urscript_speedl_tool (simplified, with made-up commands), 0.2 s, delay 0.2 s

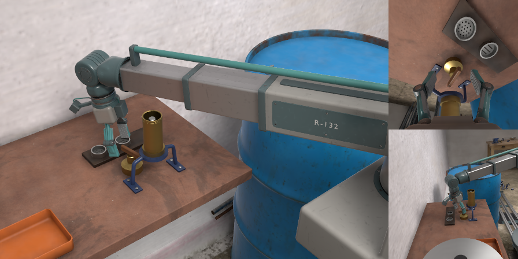R -190 847 1117, 21 98 -5, 23 0 97, 74. Camera 929, 1 58 81, 100 -1 0

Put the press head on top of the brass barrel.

speedl(in_tool([-0.012, 0.002, 0.098, 0.00, 0.00, 0.00]), a=5)
rq_move(59)
